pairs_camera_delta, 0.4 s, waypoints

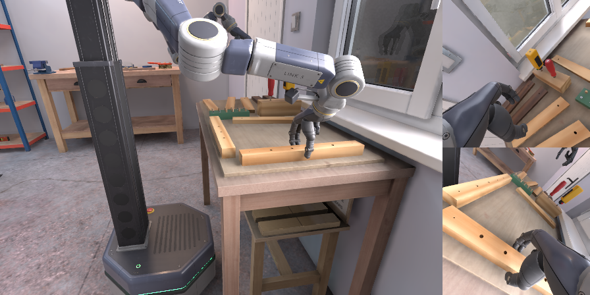R 229 3 667, 2 92 38, -16 -38 91, 52, tips 15 13 124, 24 80 125, 6 80 125, -10 41 61, -22 40 56. L 111 -460 1176, 2 92 39, -99 -2 11, 50, tips 15 -14 124, 24 -79 125, 6 -81 125, -10 -40 65, -21 -39 59. Base. Camera 1065, -2 -92 -39

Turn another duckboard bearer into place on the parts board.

R: position x=+0 y=-9 z=-4 grip=+1 thumb thumb_x=+0 thumb_y=+0 thumb_z=+0 index index_x=+0 index_y=+0 index_z=+0 middle middle_x=+0 middle_y=+0 middle_z=+0 ring ring_x=+0 ring_y=+1 ring_z=+4 little little_x=+0 little_y=-1 little_z=+3 | L: position x=-2 y=+7 z=-8 rotation rx=+0.0 ry=-0.2 rz=-0.1 grip=+2 thumb thumb_x=+0 thumb_y=+1 thumb_z=+0 index index_x=+0 index_y=-2 index_z=+0 middle middle_x=+0 middle_y=+0 middle_z=+0 ring ring_x=+0 ring_y=+0 ring_z=+1 little little_x=+1 little_y=+0 little_z=+0 | base forward=+0 left=+0 turn_left=+0.0
